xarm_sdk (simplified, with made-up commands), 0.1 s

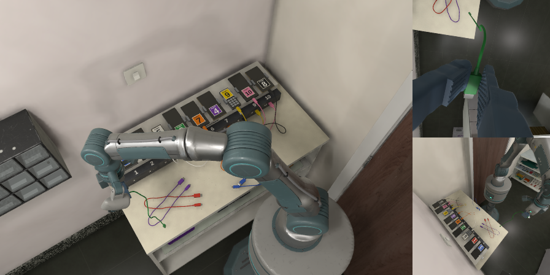R 371 442 1304, -17 4 -99, -98 12 17, 14. Base. Camera -120 429 2403, 42 -24 -88, -55 -84 -3
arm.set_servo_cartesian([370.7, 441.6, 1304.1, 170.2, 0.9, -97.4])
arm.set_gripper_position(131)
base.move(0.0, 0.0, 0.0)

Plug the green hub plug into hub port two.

arm.set_servo_cartesian([369.7, 448.2, 1304.0, 170.2, 1.0, -97.5])
arm.set_gripper_position(74)
base.move(0.1, 0.0, 0.0)
